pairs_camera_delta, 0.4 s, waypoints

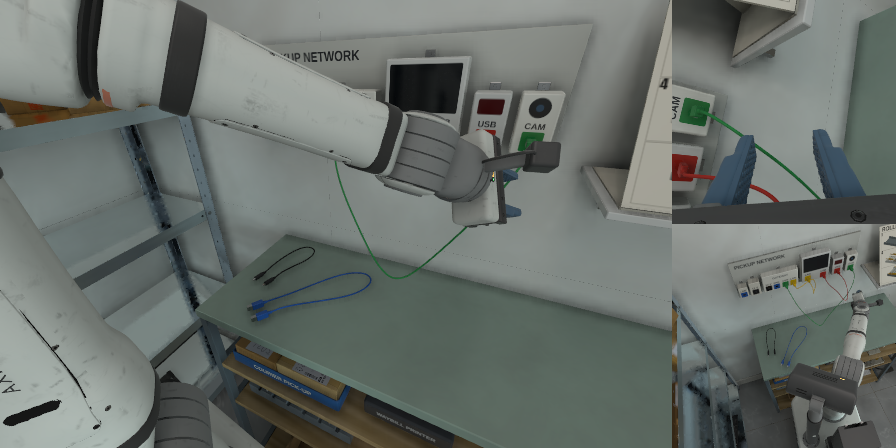R 253 -44 438, 78 11 61, -1 99 -17, 44. Base. Camera 549, -4 -87 -49

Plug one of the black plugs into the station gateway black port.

position x=-45 y=+65 z=+15 rotation rx=+12.1 ry=+10.5 rz=+21.5 | base forward=+0 left=+0 turn_left=+0.0
